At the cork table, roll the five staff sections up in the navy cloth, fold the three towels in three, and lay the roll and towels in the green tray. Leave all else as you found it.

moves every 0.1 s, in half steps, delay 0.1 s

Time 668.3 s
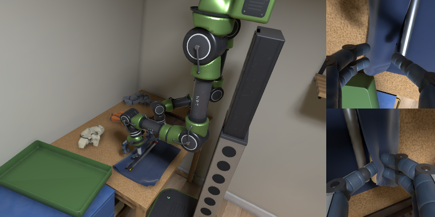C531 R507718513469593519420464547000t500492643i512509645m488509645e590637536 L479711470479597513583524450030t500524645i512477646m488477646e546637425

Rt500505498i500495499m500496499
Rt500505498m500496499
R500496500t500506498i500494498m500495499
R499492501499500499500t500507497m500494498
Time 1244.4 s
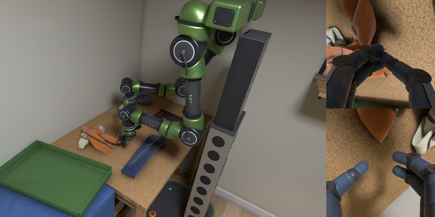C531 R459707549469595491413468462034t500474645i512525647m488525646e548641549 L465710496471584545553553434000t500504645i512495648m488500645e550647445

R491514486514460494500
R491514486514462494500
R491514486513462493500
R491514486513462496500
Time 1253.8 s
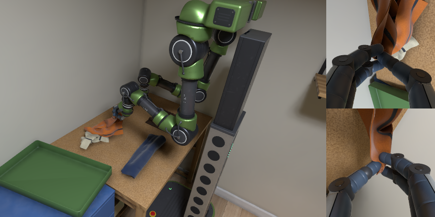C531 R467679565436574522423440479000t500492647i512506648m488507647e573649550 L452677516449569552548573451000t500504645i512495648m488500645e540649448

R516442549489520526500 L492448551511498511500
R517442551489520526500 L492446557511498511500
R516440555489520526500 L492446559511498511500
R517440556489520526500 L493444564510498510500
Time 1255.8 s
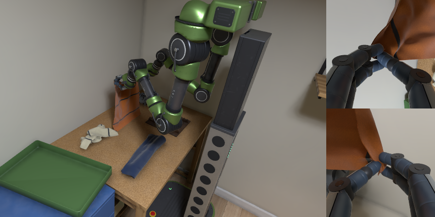C531 R474647596419547534457412518000t500493646i512506648m488507647e581650552 L447647550436547561534588468000t500504645i512495648m488500644e523649463

R500498497 L500500497
hold
hold
L503498497
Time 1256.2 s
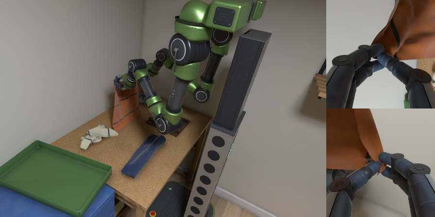C531 R474647596419547534457412518000t500493646i512506648m488507647e581650552 L447647550436547561534588468000t500504645i512495648m488500644e523649463

hold
hold
hold
R503496497 L501498499
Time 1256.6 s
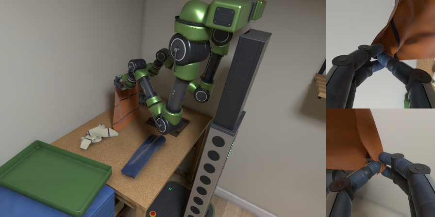C531 R474647596419547534457412518000t500493646i512506648m488507647e581650552 L447647550436547561534588468000t500504645i512495648m488500644e523649463

R503488497e499490501 L501490499e500490500
R501472499e499472501 L501472499e500472500
R501454499e497456500 L501452499e499456501
R501440499e494448503 L501438499e496448504
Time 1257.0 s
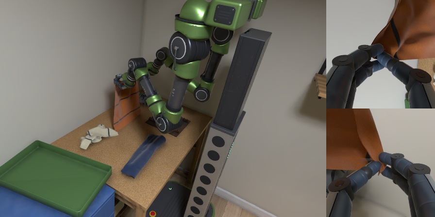C531 R474644596419547534457412518000t500493646i512506648m488507647e581648552 L447644550436547561534588468000t500504645i512495648m488500644e523648463

R503436497e492446503 L501436499e494446506
R501438499e494448503 L501440499e496446504
R501446499e497448500 L501446499e499448501
R501456499e504448499 L501456499e503448497
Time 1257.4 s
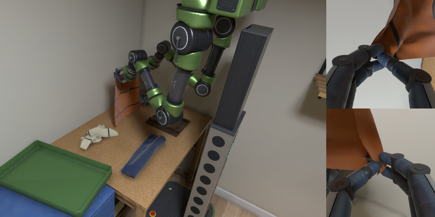C531 R474634596419547534457412518000t500493646i512506648m488507647e580639552 L447634550436547561534588468000t500504645i512495648m488500644e522639464

Re506460497 L501472499e504460496
hold
hold
R501496499
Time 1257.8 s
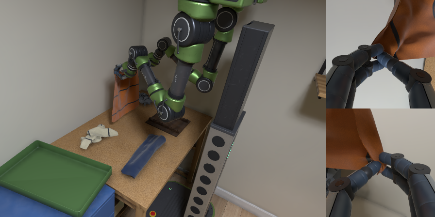C531 R474630596419547534457412518000t500493646i512506648m488507647e581632552 L447630550436547561534588468000t500504645i512495648m488500644e523631463

hold
hold
hold
hold
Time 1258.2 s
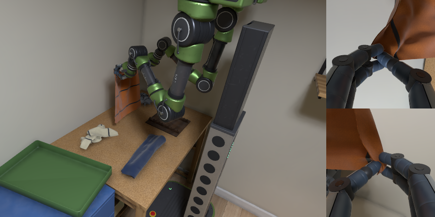C531 R474630596419547534457412518000t500493646i512506648m488507647e581632552 L447630550436547561534588468000t500504645i512495648m488500644e523631463

hold
hold
hold
hold
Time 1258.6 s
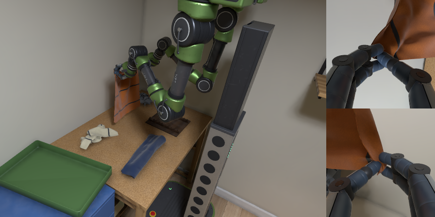C531 R474629596419547534457412518000t500493646i512506648m488507647e581632552 L447630550436547561534588468000t500504645i512495648m488500644e523631463

hold
hold
hold
hold
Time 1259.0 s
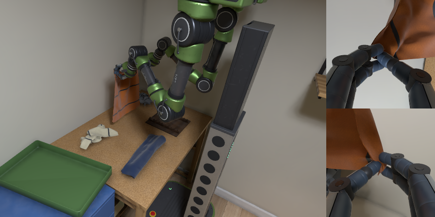C531 R474630596419547534457412518000t500493646i512506648m488507647e581632552 L447630550436547561534588468000t500504645i512495648m488500644e523631463

hold
hold
hold
hold
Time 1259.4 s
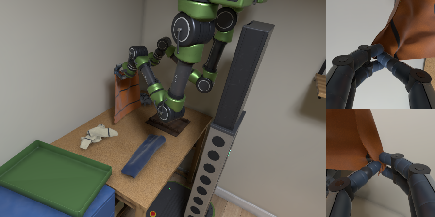C531 R474629596419547534457412518000t500493646i512506648m488507647e581632552 L447630550436547561534588468000t500504645i512495648m488500644e523631463

hold
hold
hold
hold
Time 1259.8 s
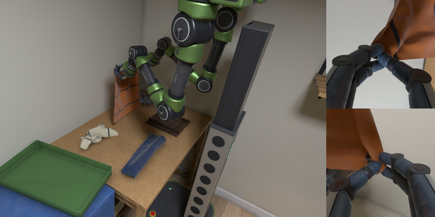C531 R474629596419547534457412518000t500493646i512506648m488507647e581632552 L447630550436547561534588468000t500504645i512495648m488500644e523631463

hold
hold
hold
hold
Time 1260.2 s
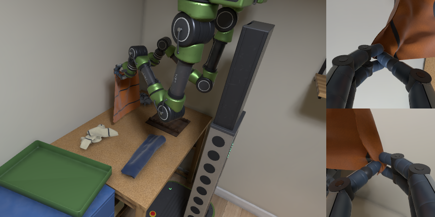C531 R474629596419547534457412518000t500493646i512506648m488507647e581632552 L447630550436547561534588468000t500504645i512495648m488500644e523631463

hold
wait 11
R504500499
R507500501 L504500499
R510498504 L506500497
